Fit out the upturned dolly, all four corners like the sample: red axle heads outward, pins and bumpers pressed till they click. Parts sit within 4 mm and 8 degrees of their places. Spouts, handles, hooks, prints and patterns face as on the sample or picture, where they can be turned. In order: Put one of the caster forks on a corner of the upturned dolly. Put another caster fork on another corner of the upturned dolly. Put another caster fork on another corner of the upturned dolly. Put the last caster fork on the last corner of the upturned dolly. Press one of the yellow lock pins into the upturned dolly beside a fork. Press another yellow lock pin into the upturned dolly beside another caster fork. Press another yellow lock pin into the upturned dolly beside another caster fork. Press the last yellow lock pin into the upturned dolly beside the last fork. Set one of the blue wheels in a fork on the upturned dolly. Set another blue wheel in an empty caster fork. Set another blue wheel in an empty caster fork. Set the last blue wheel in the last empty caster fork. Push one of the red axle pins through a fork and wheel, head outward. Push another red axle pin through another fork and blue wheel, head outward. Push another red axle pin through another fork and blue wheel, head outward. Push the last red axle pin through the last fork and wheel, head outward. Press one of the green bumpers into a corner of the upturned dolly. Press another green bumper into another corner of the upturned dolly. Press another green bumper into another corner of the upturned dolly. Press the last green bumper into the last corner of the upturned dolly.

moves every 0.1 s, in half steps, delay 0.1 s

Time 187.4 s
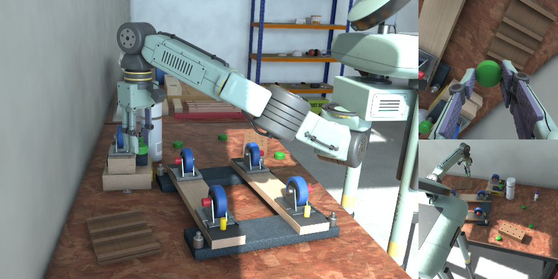C518 R461575478499600500437499423037e538547451

R558512432500464500500e568508449
R560514430500464498500e569506455
R560514430502464498500e570506458
R558514432502464498500e570508462
R558516432500464498500e569506469
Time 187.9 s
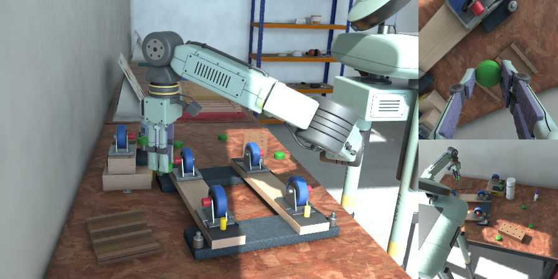C518 R480579458500600500470500405037e562549435

R560518432500464498500e572506472
R559520434500466500500e571510475
R557530434500466500500e569518475
R550544442500470498500e561524478
R530568464500482498500e541530482
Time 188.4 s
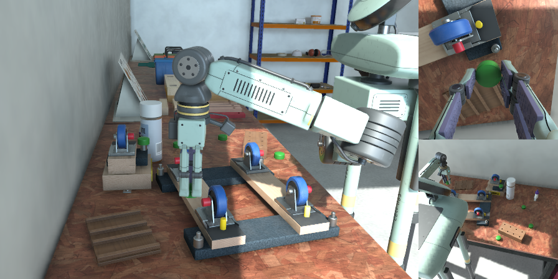C518 R494586441500600500500500400037e578552429

R510582488e519540484
R500570500e508534488
R500548500e507522493
R500524500
hold
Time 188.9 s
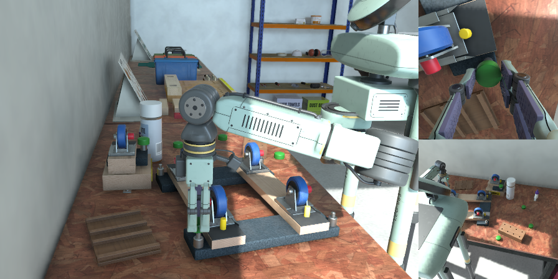C518 R497603438500600500505500400037e584561425

hold
hold
R500504500
R500512500
R500514500
R500512500
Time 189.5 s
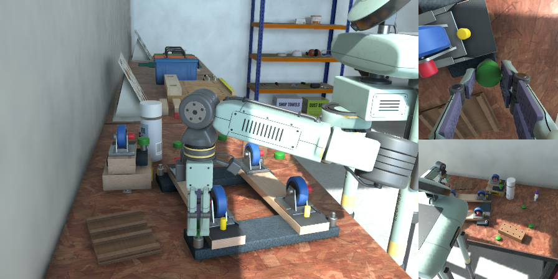C518 R497604438500600500505500400037e584562424

R500516500
R500524500
R500522500
R498518500
R498522500
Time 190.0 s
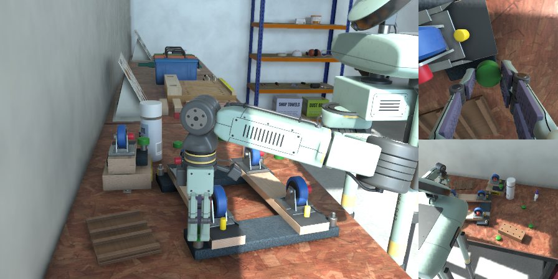C518 R497607438499600500505500400037e585564424

R498526500
hold
hold
R500512500
R500502500502500500510
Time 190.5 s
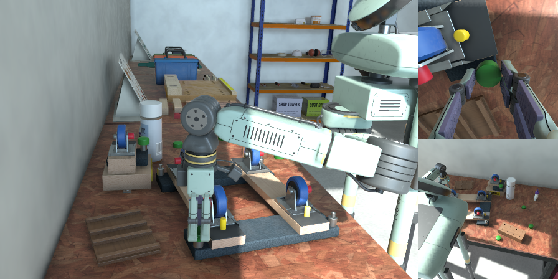C518 R497607438500600500505500400037e584564424

R500498500502500500509
Re498490502
hold
hold
hold
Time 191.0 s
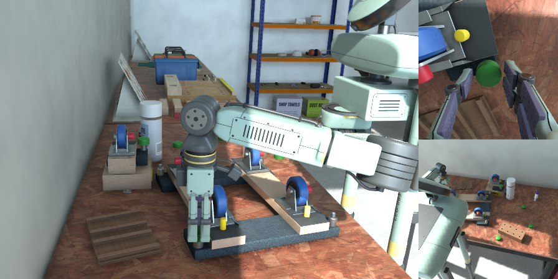C518 R497607438500600501505501400046e585563424

R500478500
R500454500
R500426502
R501408506498500498506e489452516
R504416530e489448518
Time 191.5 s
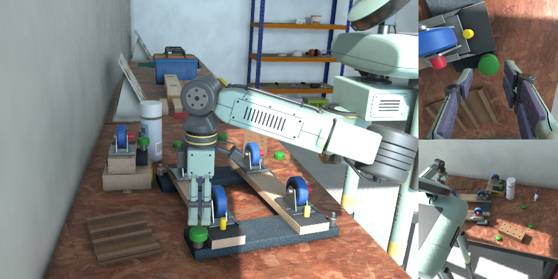C518 R497595438500600501505501400046e584559425

R507434558500500500500e491458516
R508460584e490470514
R510484598e488478512
R509496604e484482511
R512500606e478480512
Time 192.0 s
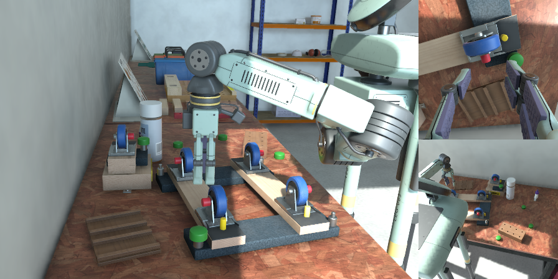C518 R499582458500600499505499400052e581549430

R512504608e474480513
R512506606e470480516
R510508606e465478521
R510508606e450496517
R510510606e436510516
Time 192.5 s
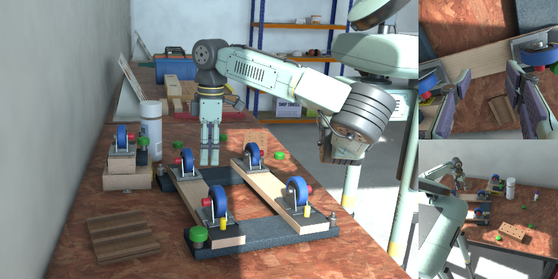C518 R503583491500600499505499400052e570542435

R511512604e437504522
R512510606e426508528
R512510608e425502534
R509512604e424504541
R509512604e422506549
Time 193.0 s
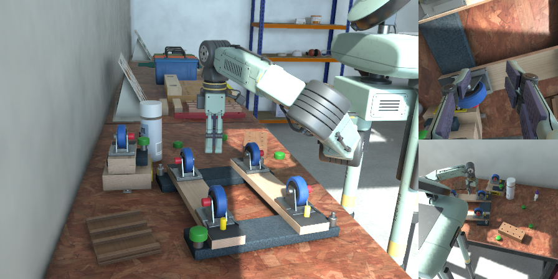C518 R505586517500600499505499400052e555543441

R510512606e415516557
R511510602e418516562
R512512606e426506571
R510514606e427512579
R509512602e436510581
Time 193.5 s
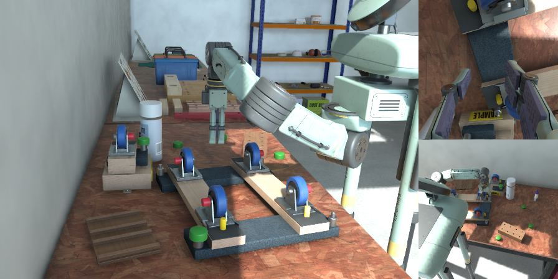C518 R509590549500600499505499400052e528546463

R511512602e449496585
R511512604e450504591
R509514604e449522595
R509516604e461514597
R511514604e475498596
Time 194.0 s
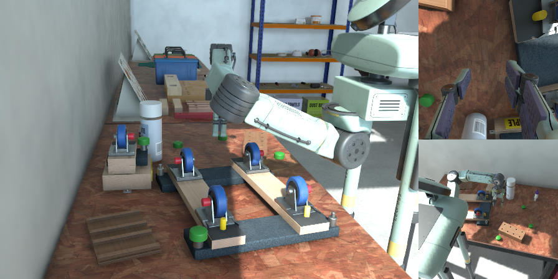C518 R511593575501600499505499400052e516547484

R511514602e483496595
R510516606502502502500e488500598
R507516604e494502597
R509516602
R509518604
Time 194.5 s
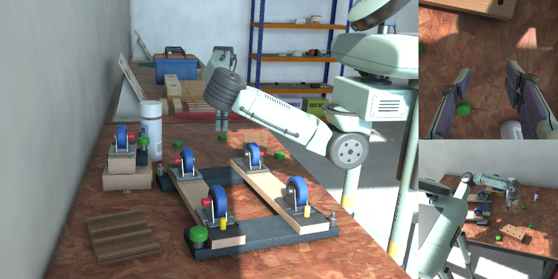C518 R514597604500600499504499400052e512547512

R509522604
R509524602e516514595
R509526600e522516594
R508528594e525522589
R506534586e525526581
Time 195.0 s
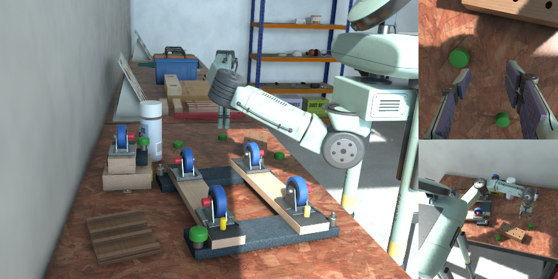C518 R518605635501600499504499400052e516553546

R502534563
R501530538
R499516516
hold
R498500500
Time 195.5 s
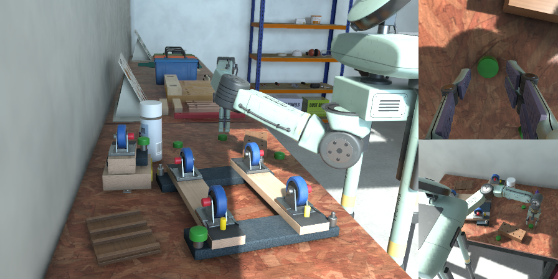C518 R518611645500600500504500400052e520558555

hold
R498502500
R500518500
R500534500
R498540498
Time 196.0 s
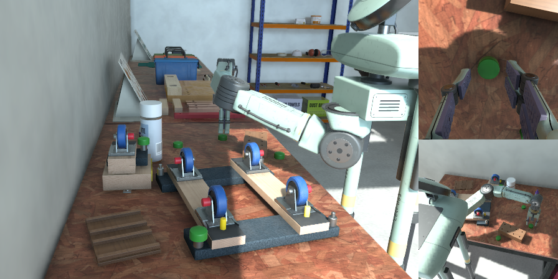C518 R518613645500600500504500400052e519559555

R498534498
R500520500
hold
hold
R500500500500500500476
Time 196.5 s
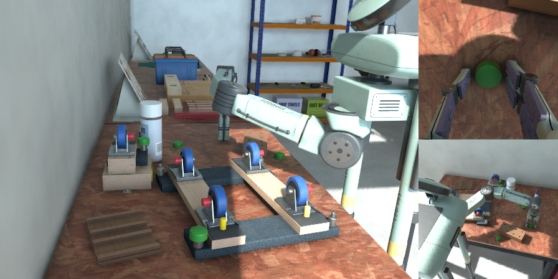C518 R518619645500600500504500400052e518562554

hold
hold
hold
hold
hold
